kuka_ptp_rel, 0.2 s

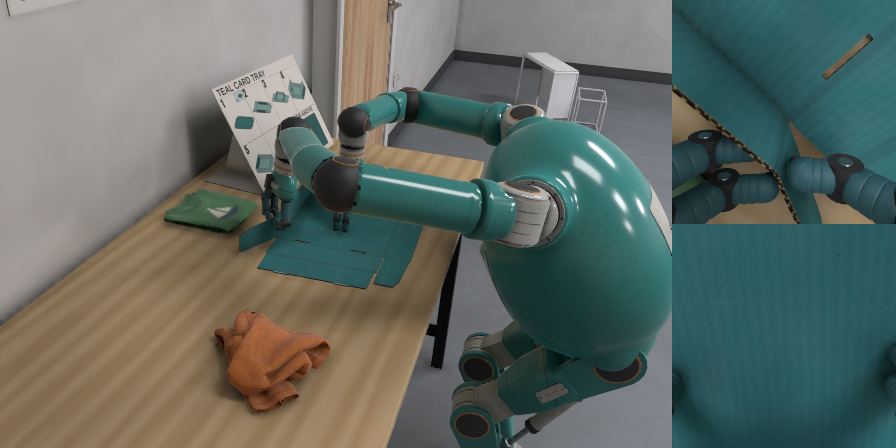R joints 111 49 -64 106 90 -97 -9, 478 -56 816, 0 0 -100, 0 100 0, 126, tips 0 -75 145, 12 74 146, -12 74 147. L joints 126 56 -86 90 -89 79 -166, 612 111 841, 21 0 -98, -65 74 -14, 7, tips 0 10 124, 12 -19 130, -12 -10 126. Torso joints 322. Base. Camera 134 1285 1548, 24 -84 -48, -96 -29 3

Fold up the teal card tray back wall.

R: GRIP(117.4)
L: PTP_REL {A1 0.00, A2 0.61, A3 -0.15, A4 1.87, A5 -1.58, A6 -0.83, A7 1.03}
L: GRIP(8.1)
L: SET_thumb({thumb_x 0.0, thumb_y 2.9, thumb_z 1.7})
L: SET_index({index_x 0.0, index_y -1.6, index_z 0.9})
L: SET_middle({middle_x 0.0, middle_y -1.8, middle_z 1.6})
